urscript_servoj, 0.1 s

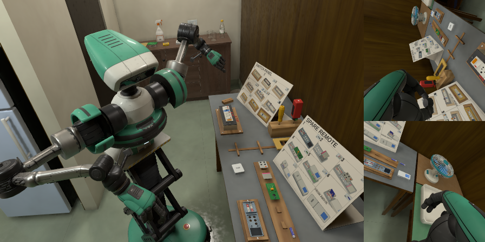R joints 117 87 -102 130 -94 63 -158, 412 -252 316, 1 0 -100, 91 41 1, 66, tips 16 6 125, 23 87 126, 6 87 126, -10 40 66, -21 39 60. L joints 17 138 -127 80 59 94 -6, -40 708 341, 43 51 -75, -81 59 -6, 6, tips 16 -32 124, 16 -60 125, 7 -45 63, -10 -43 56, -22 -42 51. Torso joints 324. Base. Camera 882 -474 993, -63 54 -56, 70 71 -10
servoj([2.0433, 1.5198, -1.7830, 2.2733, -1.6483, 1.1042, -2.7662]) # right
rq_move(79) # right
set_thumb([0.016, 0.006, 0.125]) # right
set_index([0.023, 0.087, 0.126]) # right
set_middle([0.006, 0.087, 0.126]) # right
set_ring([-0.010, 0.040, 0.066]) # right
set_little([-0.021, 0.039, 0.060]) # right
servoj([0.2990, 2.4142, -2.2149, 1.3969, 1.0258, 1.6336, -0.0985]) # left
rq_move(239) # left
set_thumb([0.016, -0.032, 0.124]) # left
set_index([0.016, -0.060, 0.125]) # left
set_middle([0.007, -0.045, 0.063]) # left
set_ring([-0.010, -0.043, 0.056]) # left
set_little([-0.022, -0.042, 0.051]) # left
set_torso([0.324])
set_base([0.000, 0.000, 0.0000])

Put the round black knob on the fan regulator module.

servoj([2.0427, 1.5176, -1.7836, 2.2708, -1.6484, 1.1033, -2.7665]) # right
servoj([0.2604, 2.4000, -2.1841, 1.4546, 1.0289, 1.5619, -0.1054]) # left
rq_move(255) # left
set_thumb([0.016, -0.040, 0.121]) # left
set_index([0.017, -0.051, 0.123]) # left
set_little([-0.021, -0.041, 0.051]) # left
set_base([0.000, 0.000, 0.0002])
